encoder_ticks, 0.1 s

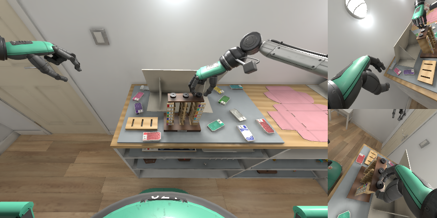R joints 93 58 -87 99 115 -64 -43, 476 -160 233, 0 1 -100, 20 98 1, 33, tips 15 23 124, 24 71 126, 7 71 125, -10 40 66, -21 40 59. L joints 97 94 -82 108 121 -51 -32, 466 341 336, 26 -22 -94, -71 61 -34, 42, tips 15 -18 125, 24 -76 126, 6 -76 125, -10 -40 66, -21 -39 60. Torso joints 334. Base. Head 0 45. Camera 100 -1 540, 68 0 -74, 0 -100 0
3105,2714,1058,3171,3358,1316,1558,33,15,23,124,24,71,126,7,71,125,-10,40,66,-21,40,59,3152,3113,1120,3281,3423,1464,1680,42,15,-18,125,24,-76,126,6,-76,125,-10,-40,66,-21,-39,60,334,0,0,2048,2048,2560

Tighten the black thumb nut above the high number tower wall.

3079,2611,1094,3017,3456,1120,1226,23,15,28,124,24,64,126,7,66,125,-10,40,66,-21,40,59,3152,3113,1120,3280,3424,1463,1679,42,15,-18,125,24,-76,126,6,-75,125,-10,-40,66,-21,-40,59,334,0,0,2048,2048,2560
